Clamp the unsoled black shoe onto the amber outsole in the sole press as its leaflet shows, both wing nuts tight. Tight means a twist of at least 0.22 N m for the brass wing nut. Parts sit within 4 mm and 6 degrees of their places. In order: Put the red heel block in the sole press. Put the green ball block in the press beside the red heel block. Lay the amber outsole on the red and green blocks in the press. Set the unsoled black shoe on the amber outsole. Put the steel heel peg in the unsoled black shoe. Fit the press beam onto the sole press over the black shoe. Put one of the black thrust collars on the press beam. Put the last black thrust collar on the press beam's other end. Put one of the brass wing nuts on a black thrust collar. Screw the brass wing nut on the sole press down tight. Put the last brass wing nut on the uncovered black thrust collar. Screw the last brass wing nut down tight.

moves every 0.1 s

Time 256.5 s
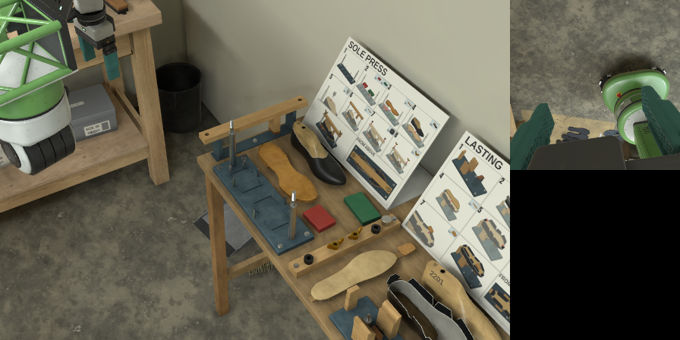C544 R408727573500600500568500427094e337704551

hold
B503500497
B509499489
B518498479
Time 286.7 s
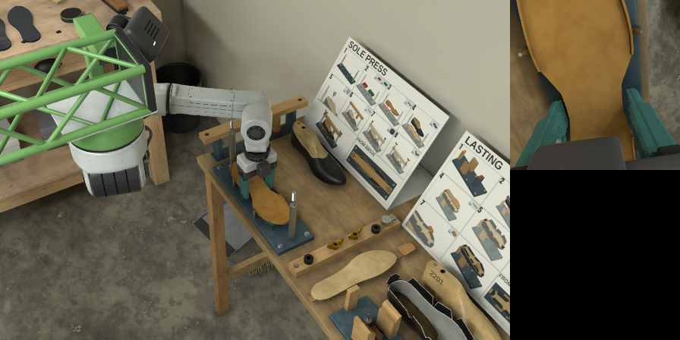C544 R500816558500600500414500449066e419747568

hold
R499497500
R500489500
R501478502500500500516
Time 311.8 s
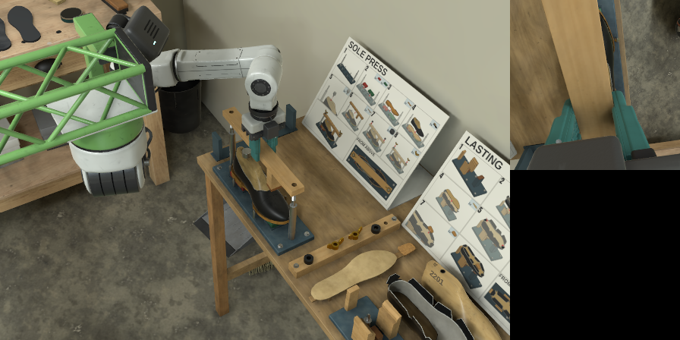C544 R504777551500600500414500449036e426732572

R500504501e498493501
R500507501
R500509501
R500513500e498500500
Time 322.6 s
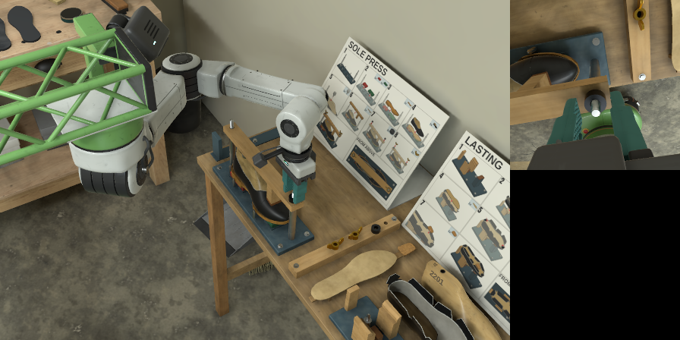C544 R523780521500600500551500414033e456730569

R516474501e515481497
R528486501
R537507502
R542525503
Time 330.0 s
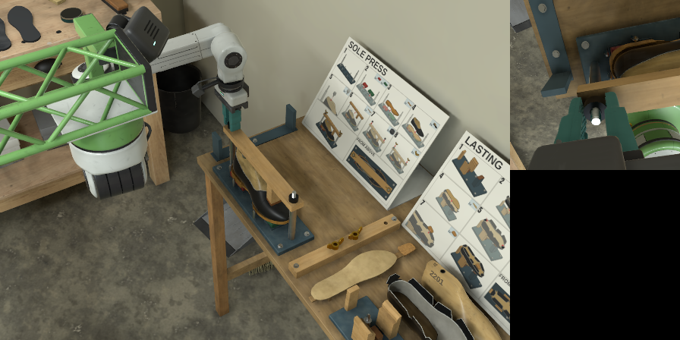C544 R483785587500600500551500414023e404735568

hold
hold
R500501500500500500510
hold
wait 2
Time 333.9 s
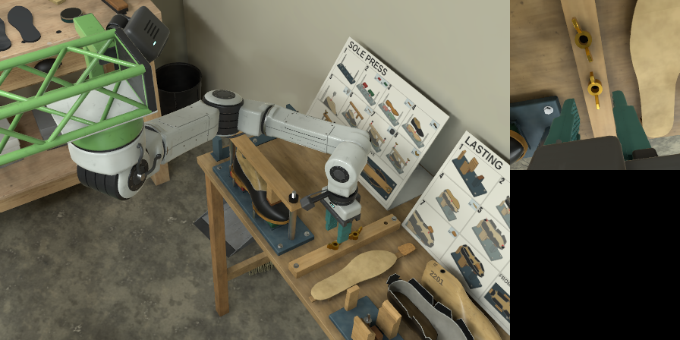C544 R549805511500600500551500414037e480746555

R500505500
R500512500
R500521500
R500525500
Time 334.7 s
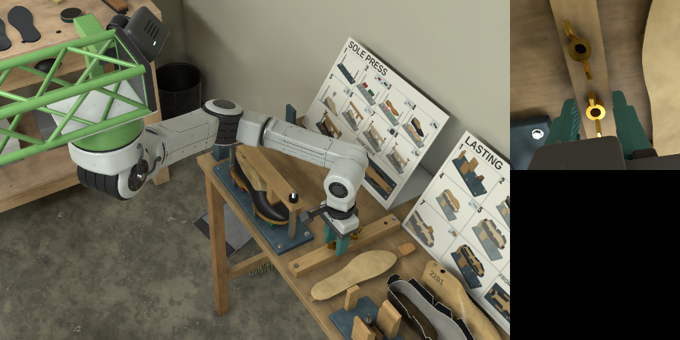C544 R550818511500600500551500414037e479752553

hold
R499499500500500500471
hold
hold
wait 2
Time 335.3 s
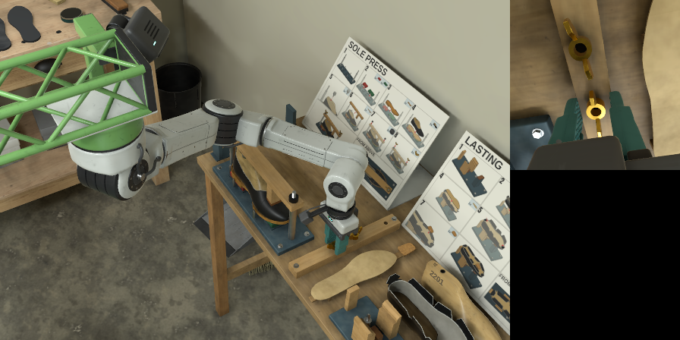C544 R549818511500600500551500414031e479752553

hold
hold
hold
R500499500
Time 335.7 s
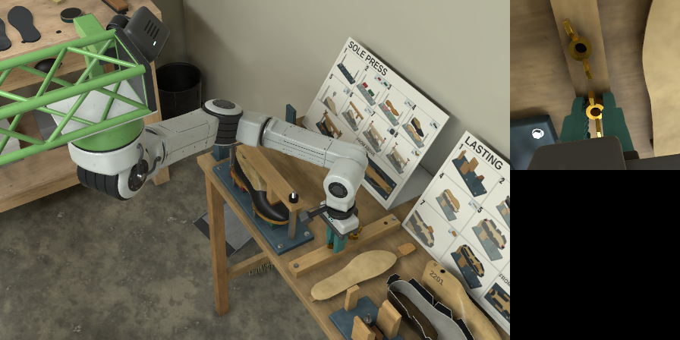C544 R549818511500600500551500414018e479752553

R500494500
R500486500
R499472500
R498459500
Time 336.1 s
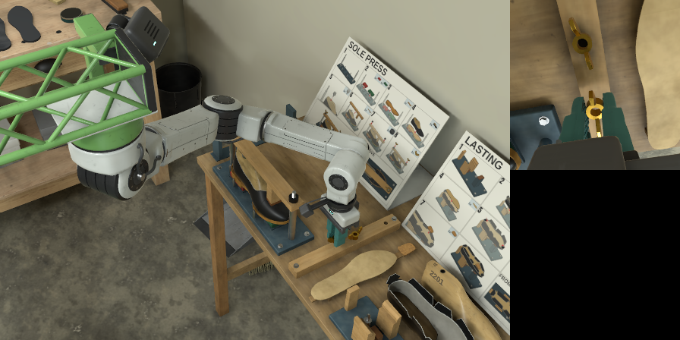C544 R549809511500600500551500414018e479750554

R495451502e501474509
R491449503e498471511
R485449505e493474512
R480452507e487479513
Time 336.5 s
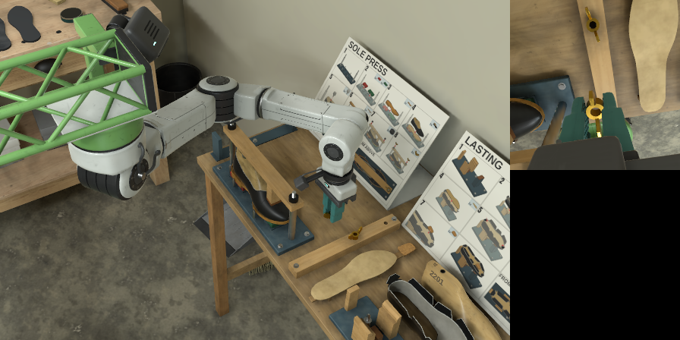C544 R545788513501600500551500414018e478739559

R471459511e478478517
R464465514e471470520
R461470515e466472520
R463474513e467480516
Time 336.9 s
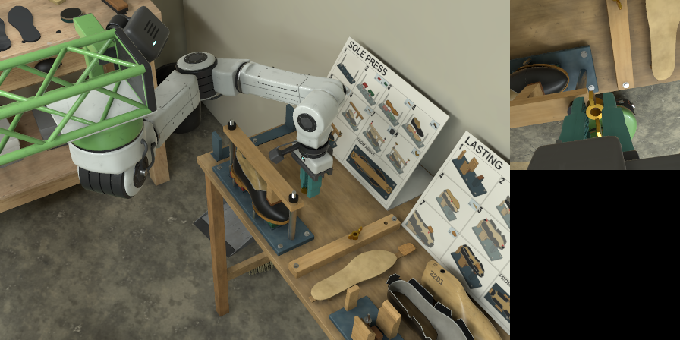C544 R530773518501600500551500414018e466728566

R471481510e475491510
R481487507e483502506
R491494504e494506501
Re497503501
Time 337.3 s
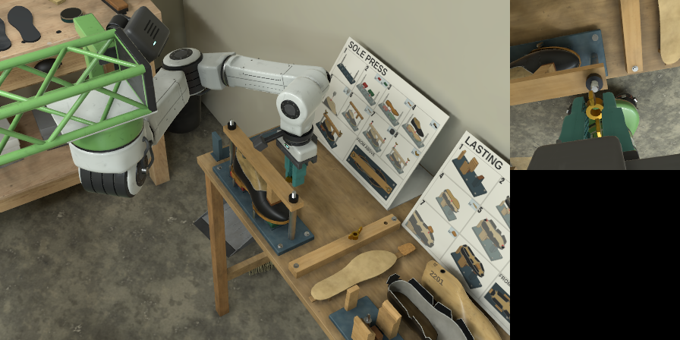C544 R523769521500600500551500414018e458727569

hold
hold
R500505499e500500500
R499511499e499499500
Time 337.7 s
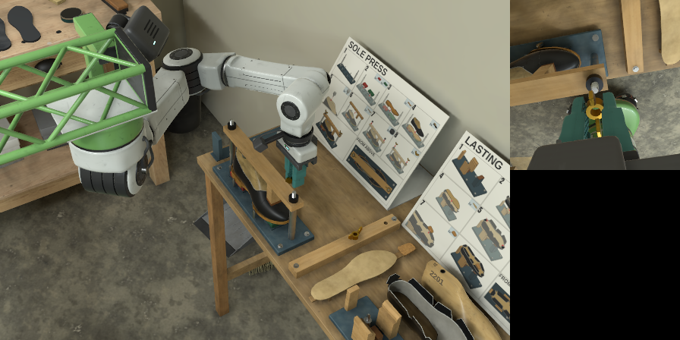C544 R523770521500600500551500414018e458727569

R499518500e496504501
R499521500e496502501
R500519500e497501501
R500513500
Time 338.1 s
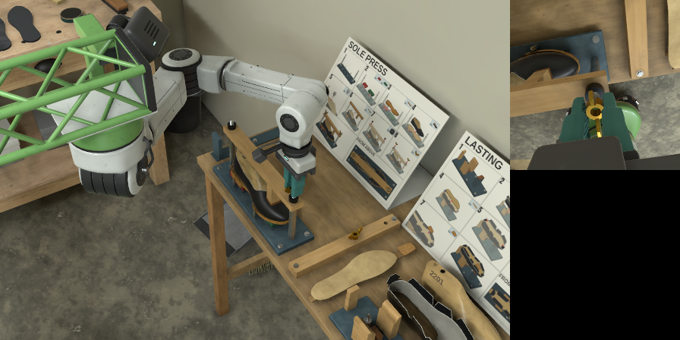C544 R522778521500600500551500414018e457727569

R500510500
R499508499500504500500
R499504499500524500500
R499502500500545501500
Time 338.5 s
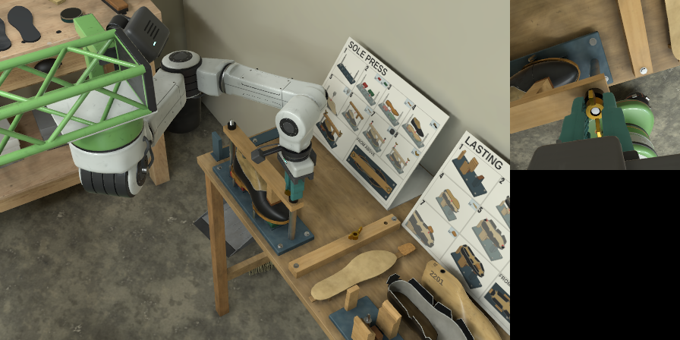C544 R523781521501600500531500405018e456729569

R499502500500555501500e499496501
R499502500500557501500
R499502500500558500500e500495500
R499501499500558500500e501501499
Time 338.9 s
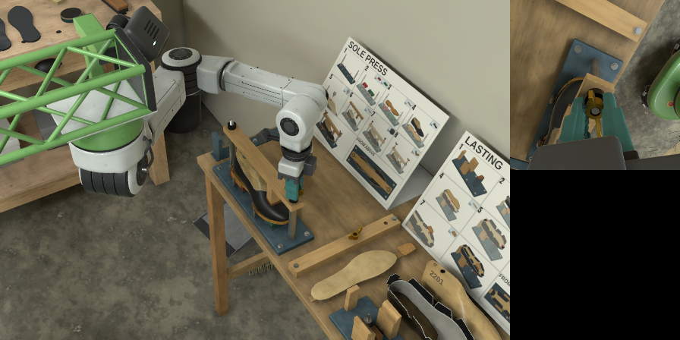C544 R523781521500600500451500413018e456727570

R499501500501558500500
R499501499500559500500
R499501500500559500500
R499501500500558500500
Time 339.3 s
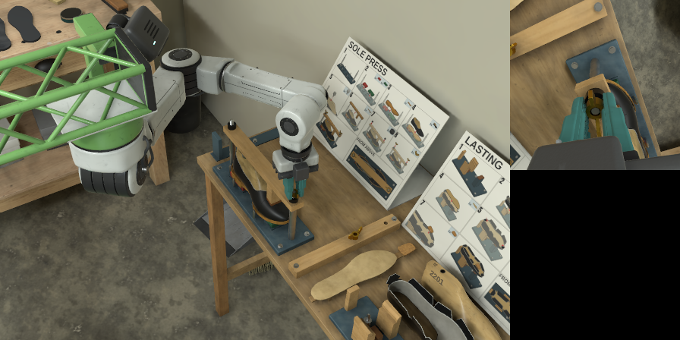C544 R523781521501600500402500479018e456728570

R499501500501558500500
R499501499501554500500
R499501499500535500500
R499501499500514501500
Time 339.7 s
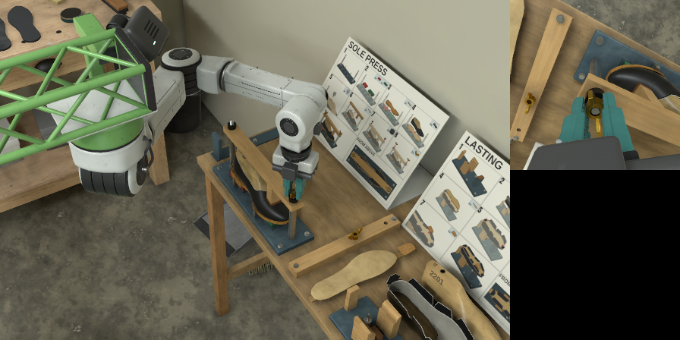C544 R523781521501600500408501539018e456727570

hold
hold
R499501500500500500536
hold
hold
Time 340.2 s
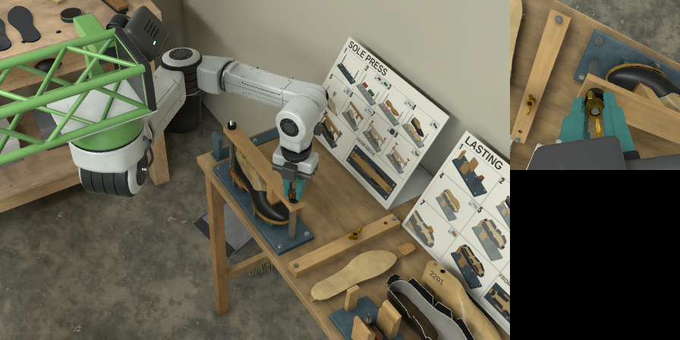C544 R523781521500600500408500539024e456727570

hold
hold
hold
hold
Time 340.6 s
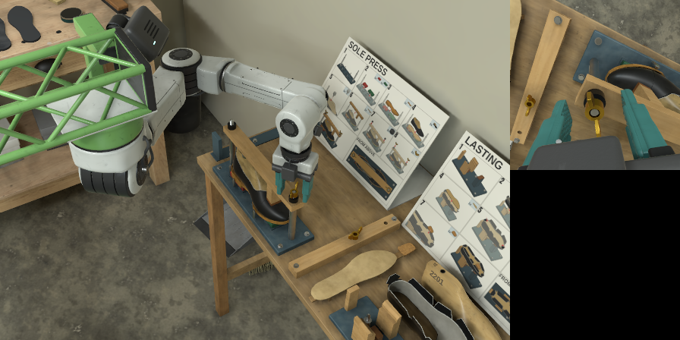C544 R522781521500600500408500539054e456727570

hold
R492500493500496500500
R478500481500490500500
R469500481500485500500
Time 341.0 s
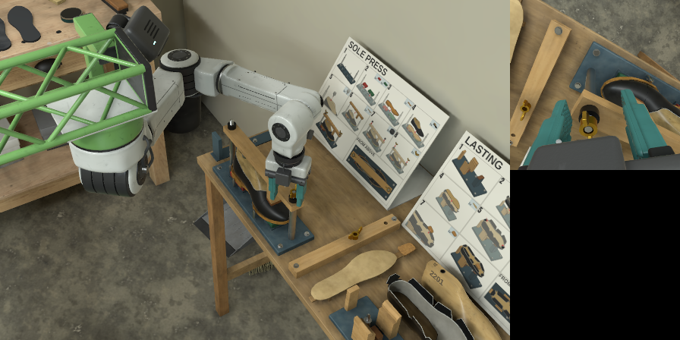C544 R519781517500600500406500533054e455728570

R469499494500483500500
R477500511500482500500
R487500526499482500500
R500500532499482501500
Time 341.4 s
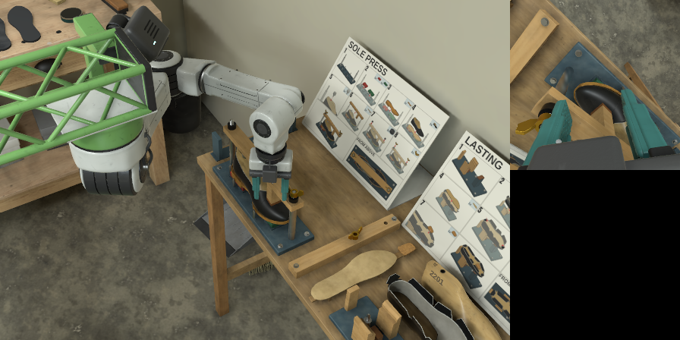C544 R509781520501600500400501508054e445730572

R512500529500482501500
R521500514500483500500
R526500496501483500500e525496497
R525500479501483500500
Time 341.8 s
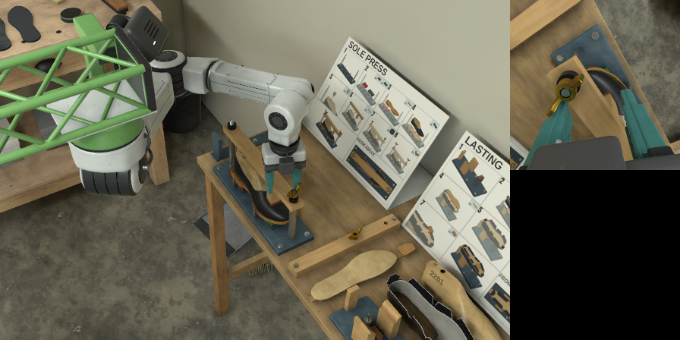C544 R516781526500600500402500482053e447730571

R519500464500483500500
R508500459500482499500
R494500462500483499500
R482500478500483500500
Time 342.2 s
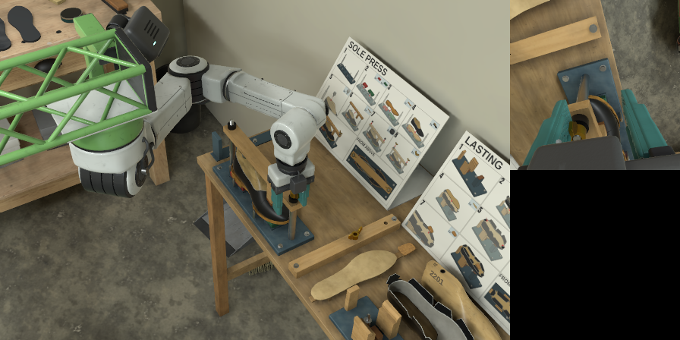C544 R519781510501600500411501455055e460732568

R474500496499483500500e484501504
R474500513499482500500e470501508
R479499525500482500500
R492500529500483501500
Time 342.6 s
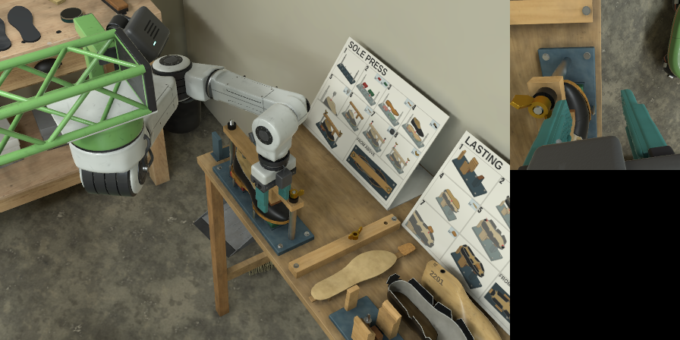C544 R510781516501600500425500434054e450732570

R508500524500483501500
R524500512500482500500
R535500498500482500500
R537500483500483500500
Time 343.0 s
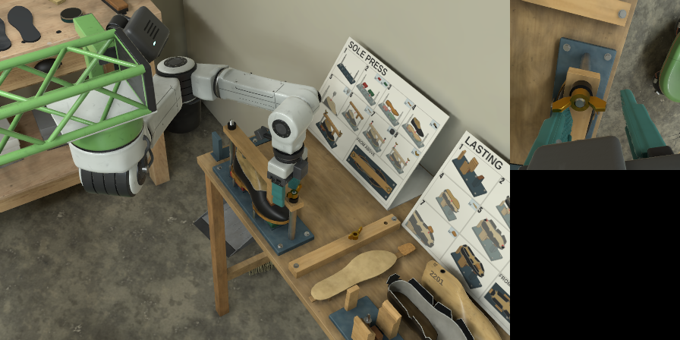C544 R520782519500600500445499417054e453733570

R532500472500483500500e542498487
R517500469500483499500
R499500473501483499500
R482500482500483500500
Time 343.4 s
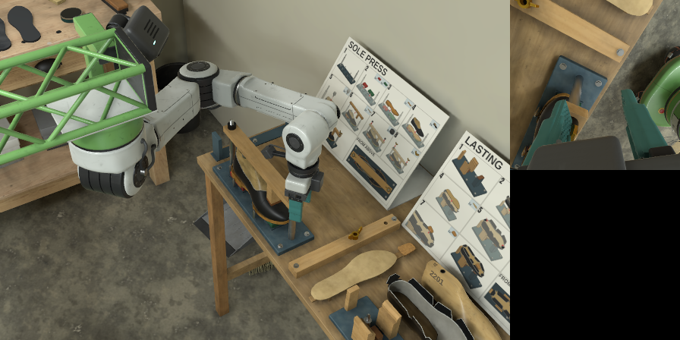C544 R525782508500600500467500406055e466733565

R470499494500483500500e483502507
R468499508500482500500e471489513
R475500518500482500500e468486513
R493500523499483500500e476493508
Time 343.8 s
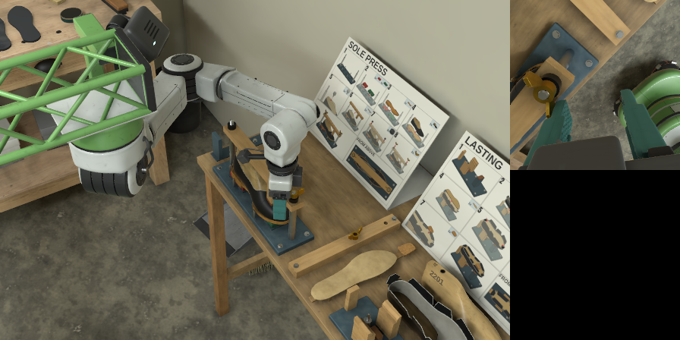C544 R514782512500600500493500400054e457731569

R512500525500483500500e492499502
R529500520500482500500e511499496
R541500510500482500500e526498492
R541500498500483500500
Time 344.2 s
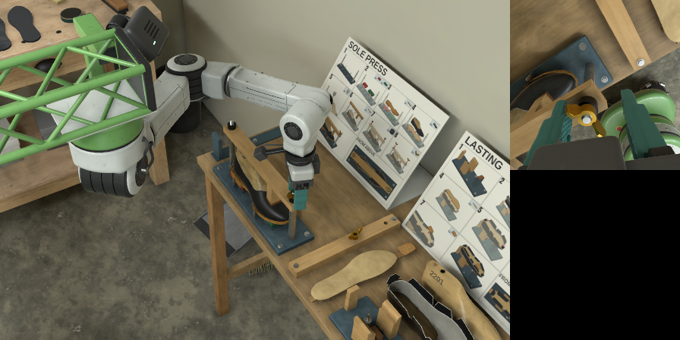C544 R527782518500600500519500402054e459730568

R532500486500483500500
R514500477500483499500
R496499473500483499500
R480499477500483500500
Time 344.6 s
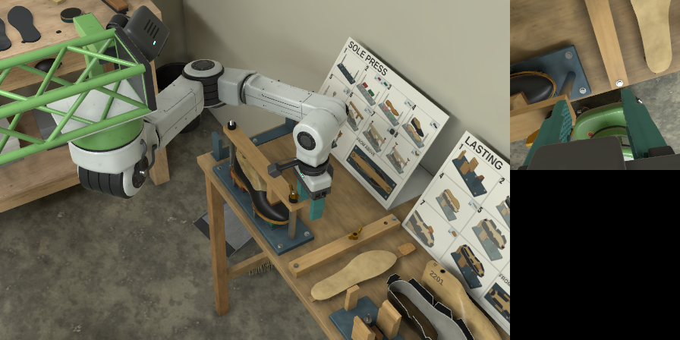C544 R531782510500600500543500410054e469732564

R470500487500483500500e488503505
R470500501500483500500
R479500516500482500500
R495500527500482500500
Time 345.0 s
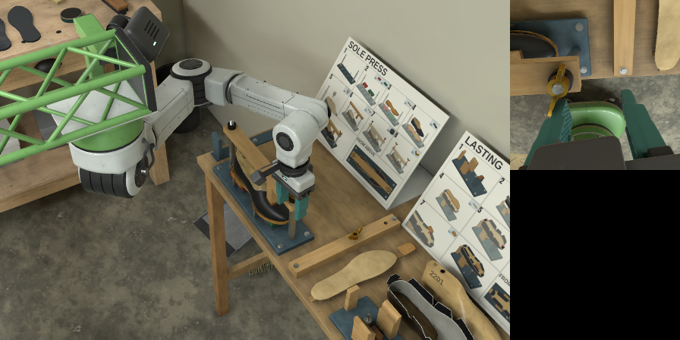C544 R521782512500600500564500423053e462733567

R512500534500483500500
R515500529500483500500
R502500515500482500500
R493500503500486500500e493499502
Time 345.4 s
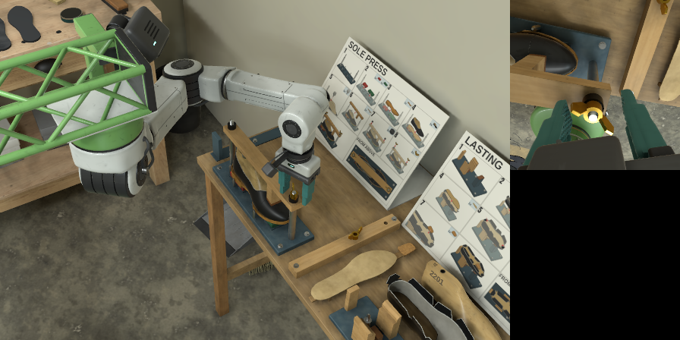C544 R523782521500600500582500442054e457734568

hold
hold
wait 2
R501499500500500500460
R501499500500500500460
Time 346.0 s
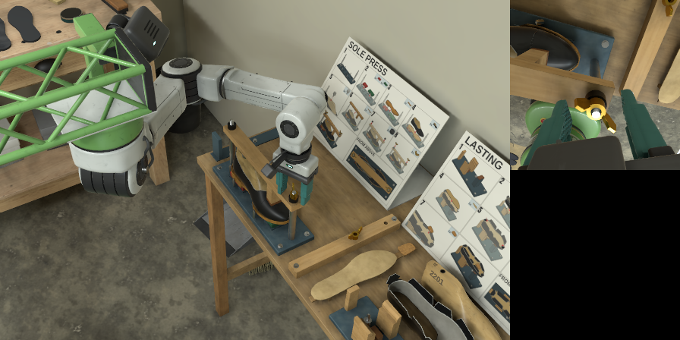C544 R523782521500600500583500444054e456733569

R501500500500500500460
R500500500
hold
R500499499500500500460
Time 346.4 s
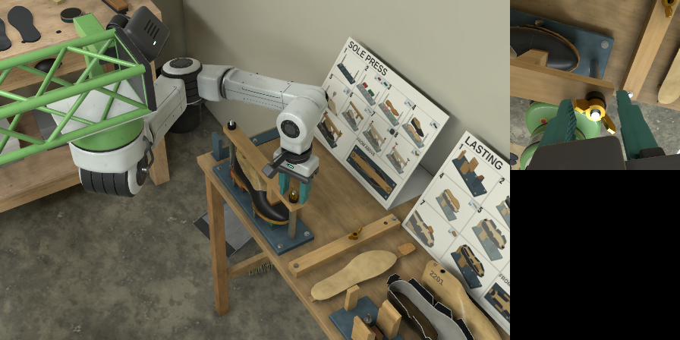C544 R523782521500600500583500444040e456733569

hold
hold
R500500500
hold
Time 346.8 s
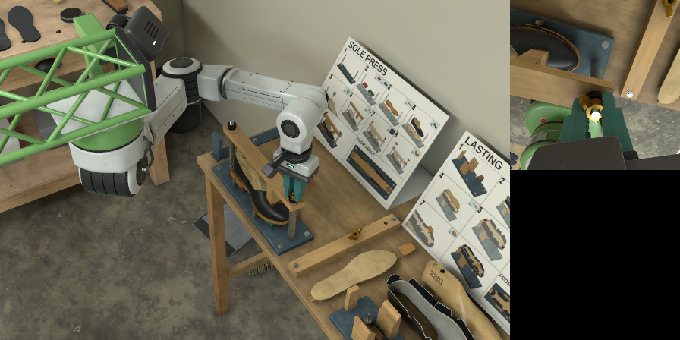C544 R523782521500600500583500445017e456733569

R500500499500503500500
R500500499500520500500
R500500499500538500500
R500500499500547500500e499493502
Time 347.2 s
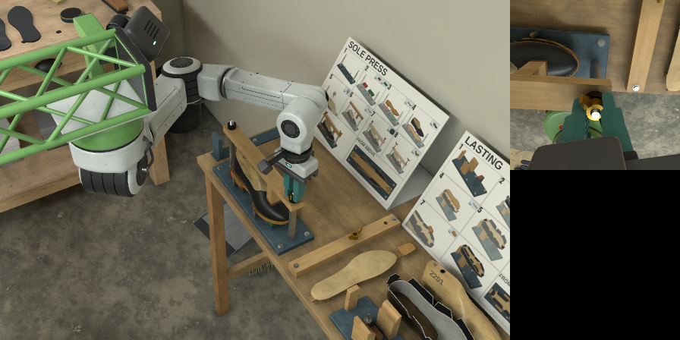C544 R523782521500600500571500430017e456733569

R500500499500548500500
R500500500500548500500
R500500500500547500500
R500500500500540500500e501494500
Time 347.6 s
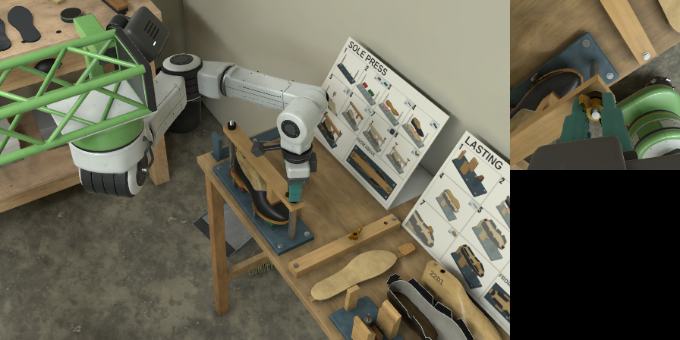C544 R523782521500600500509500400017e457731569

R500500500500530500500
R500500500500518500500
hold
hold
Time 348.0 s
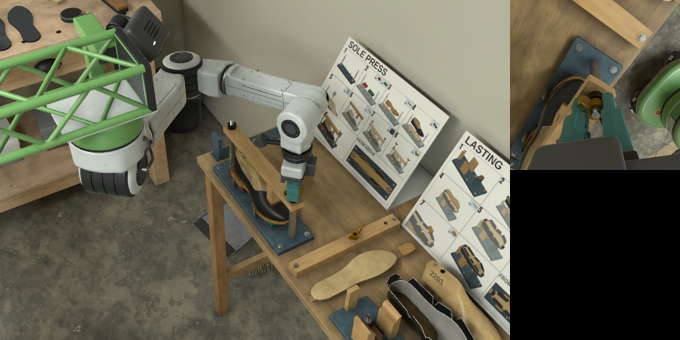C544 R523782521500600500474499403017e456729569

hold
R500500500501502500517
hold
hold
hold
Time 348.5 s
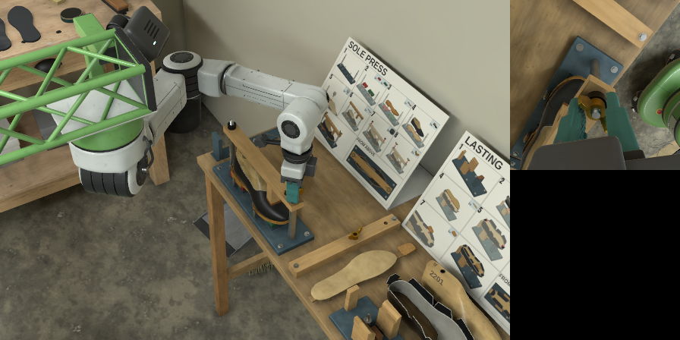C544 R523782521500600500473500404029e457729569

hold
hold
R500492500
R500479500
